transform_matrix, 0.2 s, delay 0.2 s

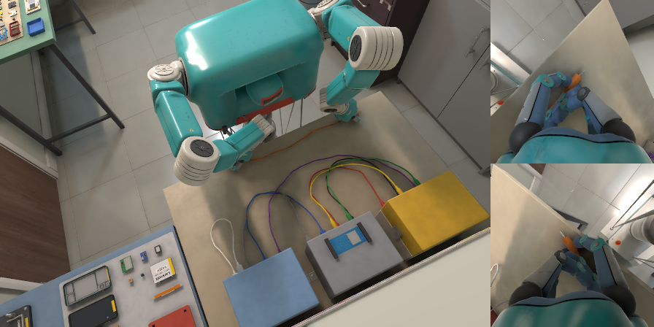R 209 -181 12, -12 -56 -82, 16 81 -57, 0, tips 0 24 80, 12 0 123, 0 -5 97, -14 0 123. L 217 306 10, -6 58 -82, -10 81 58, 0, tips 0 -24 79, 10 0 120, 0 5 97, -9 0 120. Base. Camera 758 -199 1021, -46 6 -89, 36 92 -13
right matrix: -0.981 0.157 -0.116 0.209 0.194 0.806 -0.559 -0.181 0.006 -0.571 -0.821 0.012; gripper: 0.000; thumb: 0.000 0.024 0.080; index: 0.012 0.000 0.123; middle: 0.000 -0.005 0.097; ring: -0.014 0.000 0.123
left matrix: -0.993 -0.102 -0.060 0.217 -0.118 0.809 0.576 0.306 -0.011 0.579 -0.815 0.010; gripper: 0.000; thumb: 0.000 -0.024 0.079; index: 0.010 0.000 0.120; middle: 0.000 0.005 0.097; ring: -0.009 0.000 0.120
base: 0.000 0.000 0.000

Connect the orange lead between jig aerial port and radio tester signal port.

right matrix: -0.981 0.155 -0.118 0.210 0.195 0.809 -0.555 -0.180 0.009 -0.567 -0.823 0.008; thumb: 0.000 0.024 0.085; index: -0.002 0.000 0.115; middle: 0.000 -0.012 0.085; ring: -0.001 0.001 0.116
left matrix: -0.993 -0.102 -0.060 0.218 -0.118 0.813 0.570 0.305 -0.009 0.573 -0.819 0.006; thumb: 0.000 -0.024 0.085; index: -0.005 0.000 0.112; middle: 0.000 0.012 0.085; ring: 0.005 0.000 0.112
